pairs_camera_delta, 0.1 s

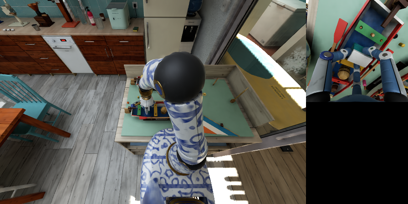R -41 49 722, -1 55 84, 0 -84 55, 32, tips 0 -23 145, 21 11 146, -22 12 146. Base. Head 0 57. Camera 1594, 0 -55 -84

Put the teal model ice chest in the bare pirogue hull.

position x=+0 y=+2 z=+3 rotation rx=+0.0 ry=+0.1 rz=+0.0 grip=-15 thumb thumb_x=+0 thumb_y=+6 thumb_z=-2 index index_x=-13 index_y=-3 index_z=-5 middle middle_x=+13 middle_y=-3 middle_z=-5 | base forward=+0 left=+0 turn_left=+0.0
